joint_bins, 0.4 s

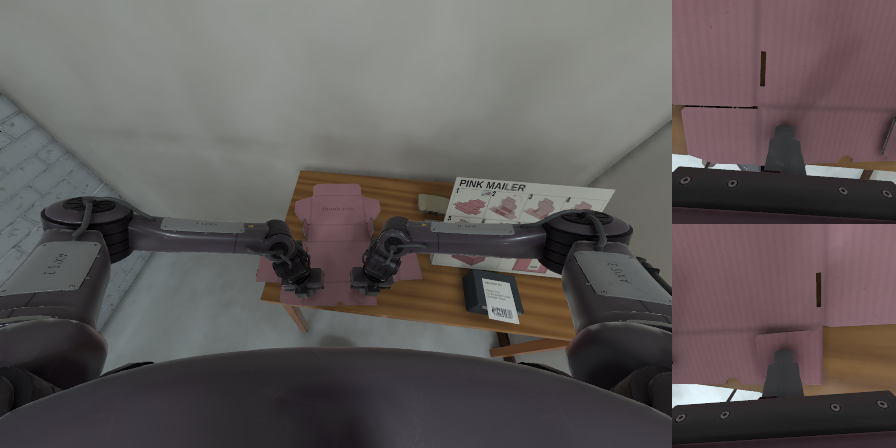R joints 66 36 -103 105 -60 -23 152, 357 -85 21, 0 12 -99, 1 -99 -12, 0. L joints 71 34 -111 105 -53 -20 156, 355 77 15, 1 -15 -99, 1 -99 15, 0. Torso joints 811. Base. Head 0 55. Camera 125 1 711, 57 0 -82, 0 -100 0

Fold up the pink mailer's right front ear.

129 104 130 119 126 129 143 1 128 128 128 127 128 128 128 1 129 128 128 128 128 128
